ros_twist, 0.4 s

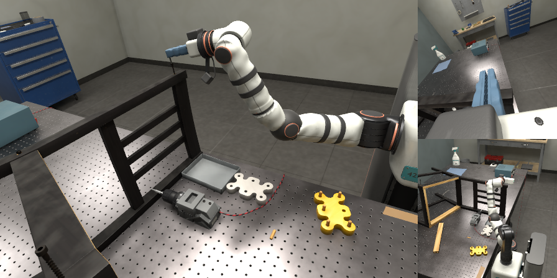R 258 -702 393, 6 -97 -23, -100 -5 -4, 3. Camera 876 -182 627, -68 -47 -56, -51 86 -10

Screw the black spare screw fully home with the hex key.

twist: {linear: {x: 0.000, y: 0.000, z: 0.003}, angular: {x: 0.01, y: 0.00, z: 0.00}}
gripper: {position: 0.022}
